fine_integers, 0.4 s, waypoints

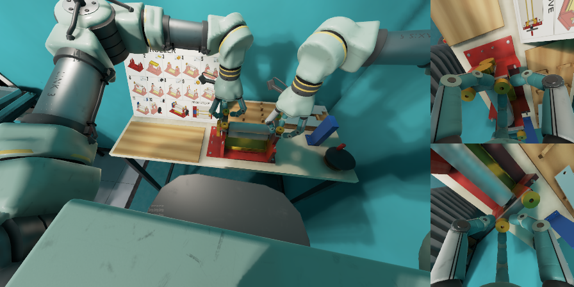R 434 -144 152, 0 0 -100, 26 -96 0, 30, tips 0 -23 147, 20 11 147, -20 11 147. L 488 42 138, 0 0 -100, 96 27 0, 30, tips 0 23 132, 20 -12 132, -20 -11 132. Base. Camera 97 12 514, 56 10 -83, 18 -98 0
43447,-14381,15216,31116,4180,-14,2963,0,-2277,14659,1969,1108,14658,-2015,1125,14708,48843,4212,13784,-18922,-25057,-71,2968,0,2288,13197,2002,-1178,13235,-1952,-1103,13225,0,0,0

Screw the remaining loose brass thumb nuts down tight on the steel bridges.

43467,-14400,15224,23840,20434,-35,2961,0,-2194,14655,1983,1108,14654,-2022,1137,14704,48865,4205,13819,-2337,-31276,-43,2980,0,2221,13204,2009,-1190,13227,-1974,-1088,13230,0,0,-3
